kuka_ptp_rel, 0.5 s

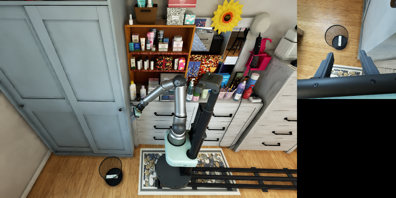R joints 93 19 69 134 22 13 118, 456 -150 928, 56 12 -82, 21 -98 0, 52. Torso joints 450. Base. Camera 264 768 1961, 3 -76 -65, -100 -3 0

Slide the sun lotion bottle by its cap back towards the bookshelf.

PTP_REL {A1 35.92, A2 -2.06, A3 24.92, A4 -4.81, A5 4.35, A6 13.34, A7 -6.19}
